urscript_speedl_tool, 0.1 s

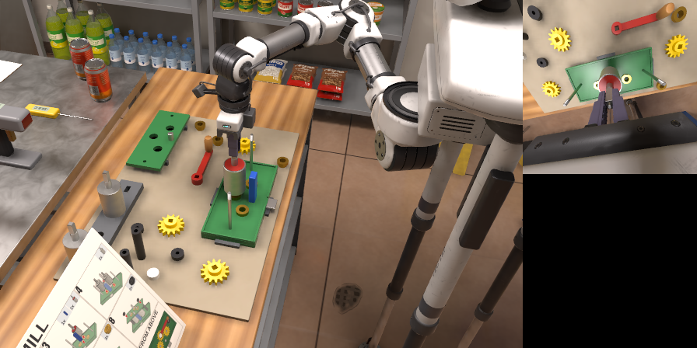R -41 751 890, 0 100 0, 22 0 97, 11. Base. Camera 938, 2 68 73, 100 -3 0

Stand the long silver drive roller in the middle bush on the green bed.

speedl(in_tool([0.009, -0.006, 0.029, 0.00, 0.00, 0.00]), a=5)
rq_move(254)
set_base([0.000, 0.000, 0.00])
